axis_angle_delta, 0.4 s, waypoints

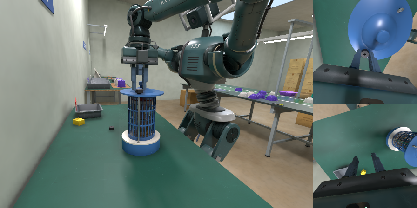R 355 -84 291, 0 0 -100, 0 100 0, 40. L 428 207 256, 0 0 -100, -100 1 0, 23. Base. Camera 554 698 320, -35 -91 -24, -94 35 4

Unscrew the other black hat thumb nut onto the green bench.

right position: 0.0 0.0 0.0
left position: -0.1 0.1 -0.1; rotation: 0.00 0.00 1.00 20.9; gripper: 3.8
base: 0.0 0.0 0.0
